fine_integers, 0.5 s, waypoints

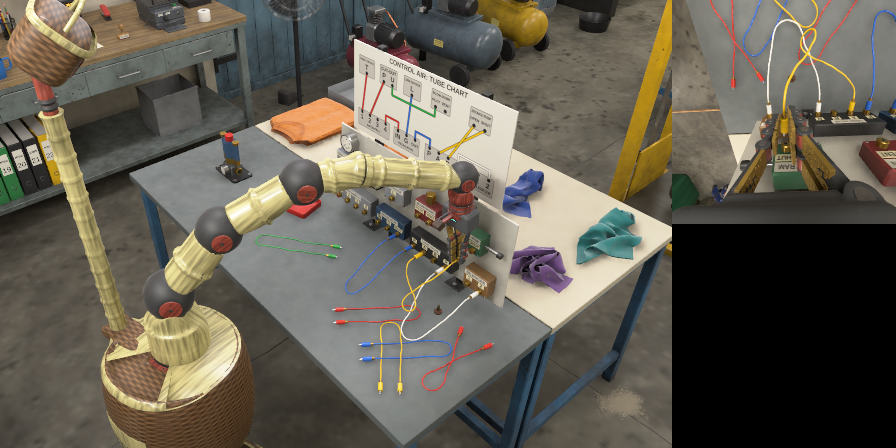R 675 -464 226, 10 -3 -99, 22 98 0, 11. Base. Camera -584 -1046 1394, 61 50 -61, 62 -78 -2
67474,-46379,22629,3376,30236,-236,1124,0,0,0

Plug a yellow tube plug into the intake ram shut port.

68441,-46633,22629,3463,30234,-237,91,16,-77,-1
